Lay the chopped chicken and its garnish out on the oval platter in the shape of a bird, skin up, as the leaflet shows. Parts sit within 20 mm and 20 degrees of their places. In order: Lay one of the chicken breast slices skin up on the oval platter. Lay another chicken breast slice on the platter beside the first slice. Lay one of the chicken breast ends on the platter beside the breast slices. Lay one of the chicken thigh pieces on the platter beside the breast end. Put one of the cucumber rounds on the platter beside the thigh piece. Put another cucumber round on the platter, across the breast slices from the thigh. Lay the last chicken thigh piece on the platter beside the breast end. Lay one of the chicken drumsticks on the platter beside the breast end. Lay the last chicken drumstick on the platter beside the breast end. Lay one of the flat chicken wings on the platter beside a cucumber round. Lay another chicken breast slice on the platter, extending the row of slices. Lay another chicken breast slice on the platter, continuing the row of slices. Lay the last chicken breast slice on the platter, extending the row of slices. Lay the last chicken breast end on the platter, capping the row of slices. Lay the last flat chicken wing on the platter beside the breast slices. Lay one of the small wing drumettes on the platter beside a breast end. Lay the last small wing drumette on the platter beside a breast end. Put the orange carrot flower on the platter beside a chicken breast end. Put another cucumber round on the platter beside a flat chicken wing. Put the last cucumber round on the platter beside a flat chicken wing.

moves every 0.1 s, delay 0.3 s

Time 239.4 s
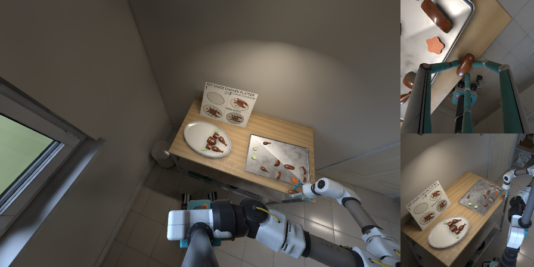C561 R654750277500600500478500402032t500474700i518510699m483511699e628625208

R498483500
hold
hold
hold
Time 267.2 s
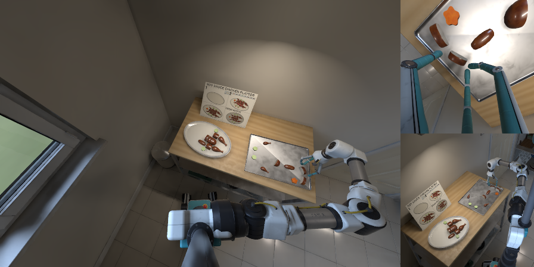C561 R681740324500600500489500599050t500424700i508504700m492505700e639643247

R498508499
R498503499
hold
hold
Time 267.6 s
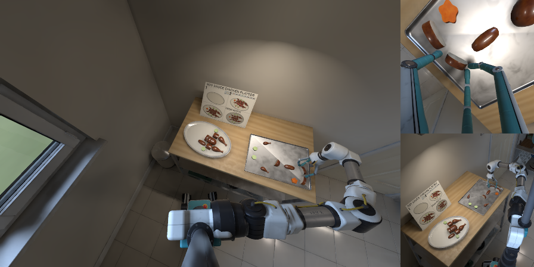C561 R680748324500600500489501599050t500424700i508504700m492505700e639645249

hold
Rt500509501
hold
Rt500509501
Rt500509501
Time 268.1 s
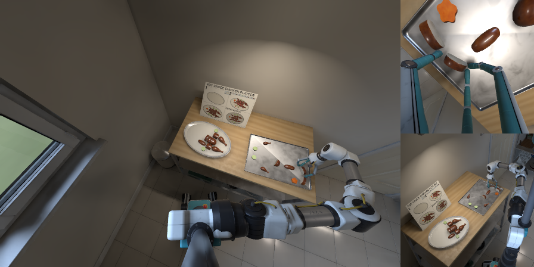C561 R680749324500600500489500599049t500424700i508504700m492505700e639645249

hold
Rt500506500
Rt500506500i500499499m500499499
Ri500498499m500498499
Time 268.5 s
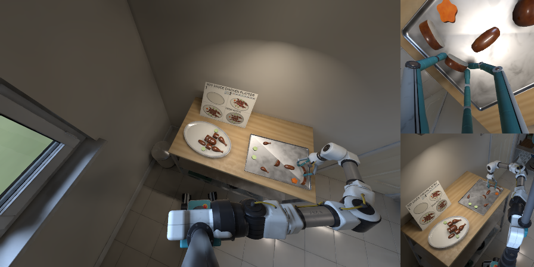C561 R680749324500600500489500599041t500437701i508505700m492505700e639645249

Ri499497498m500497498
Ri499496499m501495499
Ri499495499m501495499
Ri500494500m501494500
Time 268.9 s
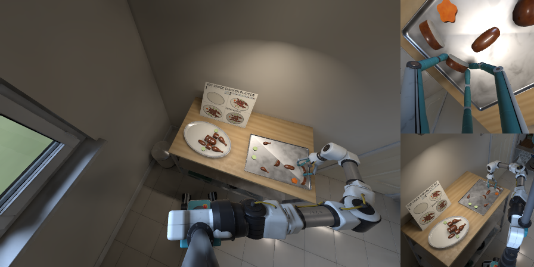C561 R680749324500600500489500599040t500439701i508506699m492506699e639645249

hold
hold
R499492499
R499486499
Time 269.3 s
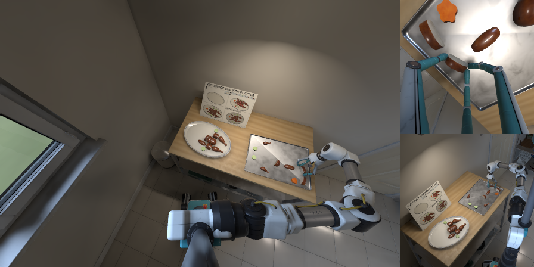C561 R680749324500600500489500599039t500438701i508503699m492503699e639645249

R499477499
R498473499
R498478499
hold
